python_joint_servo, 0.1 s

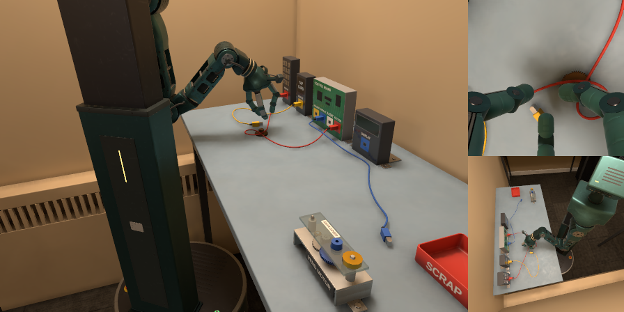R joints 76 -4 141 23 -85 160, 217 -305 71, 16 -20 -97, -66 71 -26, 32, tips 0 -24 152, 21 12 152, -21 12 152. Torso joints 677. Base. Camera -855 -624 461, 83 34 -44, 35 -93 -6
arm.servo_j([1.324, -0.072, 2.457, 0.396, -1.491, 2.794])
arm.gripper.move(0.032)
arm.move_thumb(0.000, -0.024, 0.152)
arm.move_index(0.021, 0.012, 0.152)
arm.move_middle(-0.021, 0.012, 0.152)
torso.move(0.677)
base.move(0.000, 0.000, 0.000)

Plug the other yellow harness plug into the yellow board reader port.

arm.servo_j([1.386, -0.165, 2.464, 0.583, -1.361, 2.691])
